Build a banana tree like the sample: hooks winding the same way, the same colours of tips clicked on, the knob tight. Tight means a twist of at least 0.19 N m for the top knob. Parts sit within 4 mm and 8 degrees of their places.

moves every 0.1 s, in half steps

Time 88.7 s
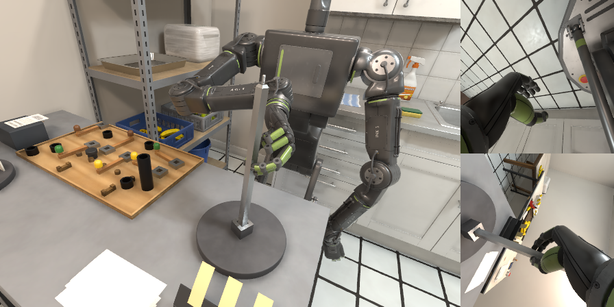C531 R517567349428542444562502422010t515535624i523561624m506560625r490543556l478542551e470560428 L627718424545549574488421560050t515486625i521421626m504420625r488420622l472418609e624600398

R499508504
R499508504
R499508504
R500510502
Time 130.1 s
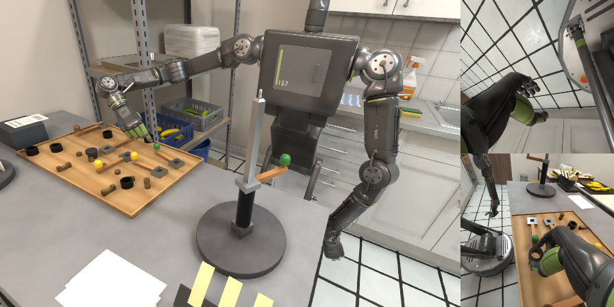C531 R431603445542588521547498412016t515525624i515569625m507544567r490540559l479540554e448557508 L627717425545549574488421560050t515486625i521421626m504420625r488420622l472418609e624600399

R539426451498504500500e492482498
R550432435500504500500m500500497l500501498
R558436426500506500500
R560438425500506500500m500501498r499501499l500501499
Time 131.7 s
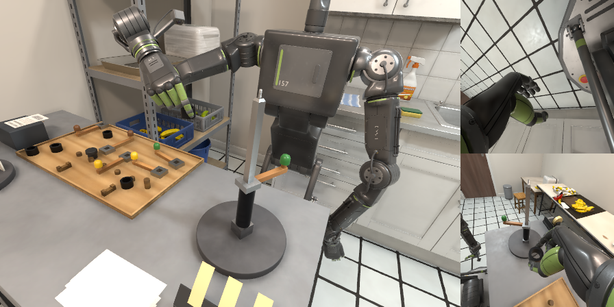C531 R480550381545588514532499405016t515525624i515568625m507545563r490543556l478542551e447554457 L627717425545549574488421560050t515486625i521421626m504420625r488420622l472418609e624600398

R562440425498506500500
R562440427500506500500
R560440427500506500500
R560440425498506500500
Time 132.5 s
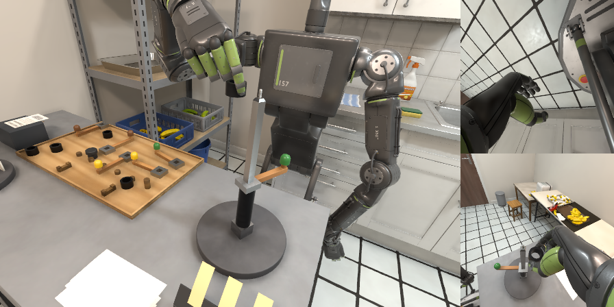C531 R506525348546588510525498403016t515525624i515568625m507545563r490543556l478542551e466531424 L627718424545549574488421560050t515486625i521421626m504420625r488420622l472418609e624600398

R530466463498504500500
R519478477
R508488491
hold
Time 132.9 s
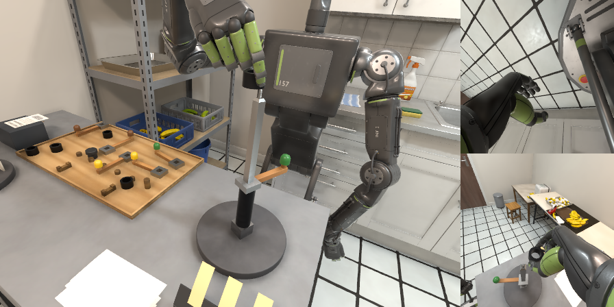C531 R511520342546588509523498403016t515525624i515568625m507545563r490543556l478542551e472525419 L627718424545549574488421560050t515486625i521421626m504420625r488420622l472418609e624600398

hold
hold
hold
hold
R497498505
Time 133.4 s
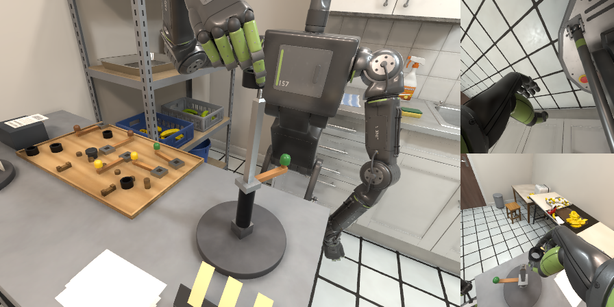C531 R511520342546588509523498403016t515525624i515568625m507545563r490543556l478542551e472526419 L627718425545549574488421560050t515486625i521421626m504420625r488420622l472418609e624600398

hold
hold
R499498504
hold
hold
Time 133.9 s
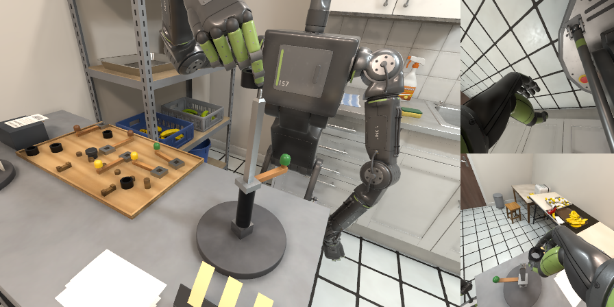C531 R510520342546588509523497403016t515525624i515568625m507545563r490543556l478542551e472526419 L627718424545549574488421560050t515486625i521421626m504420625r488420622l472418609e624600398

R504500511502500502500
R509502518
R515502526
R520504531500500502500
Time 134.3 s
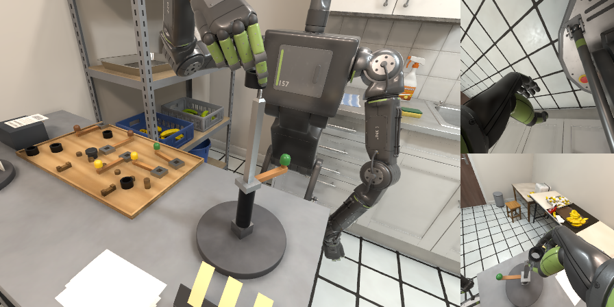C531 R512521345545589509523498403016t515525624i515568625m507545563r490543556l478542551e470527420 L627718424545549574488421560050t515486625i521421626m504420625r488420622l472418609e624600398

R517510528e485514511
R510512520
R506518511
R503528507
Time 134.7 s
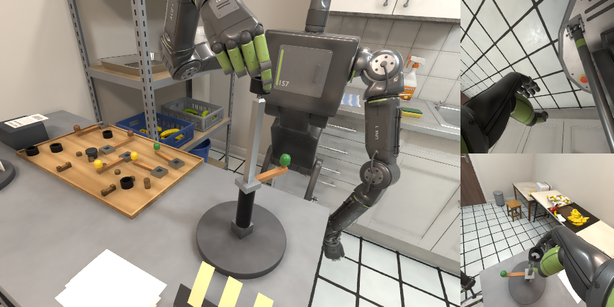C531 R515524349544589509523499403016t515525624i515568625m507545563r490543556l478542551e468531422 L627718425545550574488421560050t515486625i521421626m504420625r488420622l472418609e624600399

R499538504
R500548502
R502566502
R500582502
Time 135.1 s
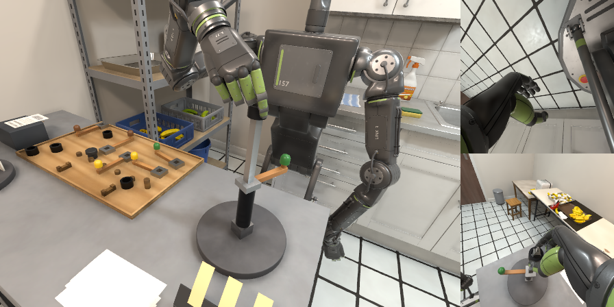C531 R515538349544589509523499403016t515525624i515568625m507545563r490543556l478542551e466539424 L627718425545549574488421560050t515486625i521421626m504420625r488420622l472418609e624600399

R500590502
R500594502
R500596502
R500594502
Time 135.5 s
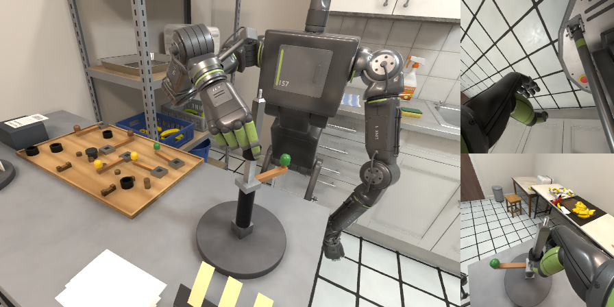C531 R515559349545589509523499403016t515525624i515568625m507545563r490543556l478542551e465553429 L627718425545549574488421560050t515486625i521421626m504420625r488420622l472418609e624600399

R502580502
R500564502
R500540502
R500520502t500510498i501489498
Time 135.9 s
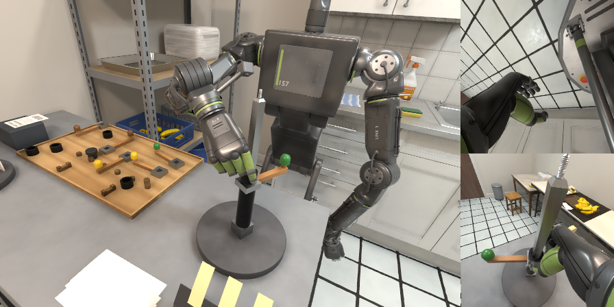C531 R515570349545589509523499403016t515525624i515568625m507545563r490543556l478542551e466561433 L627718425545549574488421560050t515486625i521421626m504420625r488420622l472418609e624600399

R500506502t500504499i500496499
R500500502t500499500i500501500
Rt500497500i500503500
Rt500495500i500505500
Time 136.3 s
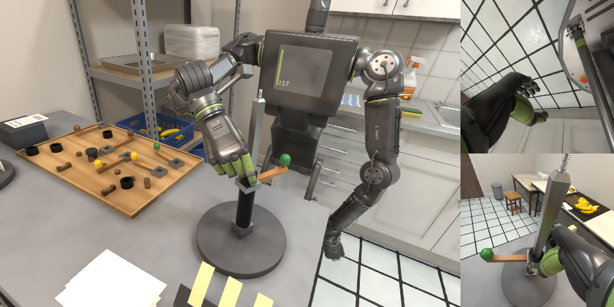C531 R515572348545589509523499403020t515523624i515571625m507545563r490543556l478542551e466561433 L627718424545549574488421560050t515486625i521421626m504420625r488420622l472418609e624600399

Rt500491500i500509500m500499505r500499502l500500502
Rt500493500i500506500m500498507r500498506l501498505
Rm500498508r500499504l500499503
Rm500500506r500497504l501498505
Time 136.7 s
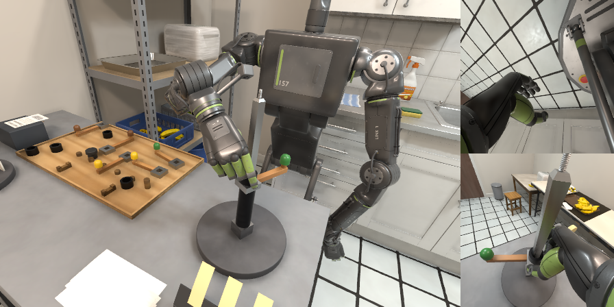C531 R515572348545589509523499403030t515515624i515578625m507543571r490541560l478540555e466561433 L627718425545549574488421560050t515486625i521421626m504420625r488420622l472418609e624600399

Rm499501504r500498504
R502496502
Rm500500502l500500502
R500496502r500501502
hold
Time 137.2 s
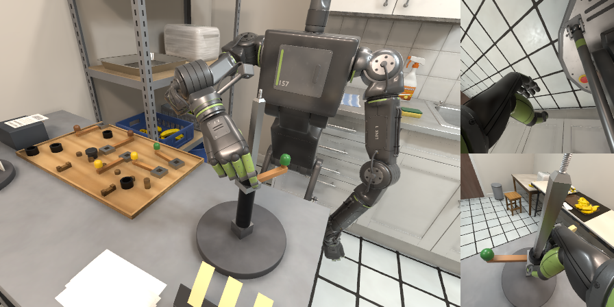C531 R515571348545589509523499403031t515515624i515578625m506544574r490539564l479539559e466561433 L627718425545549574488421560050t515486625i521421626m504420625r488420622l472418609e624600399

hold
R495488503t500497500i500503500
R489476502
R480460500i500503500e489470494
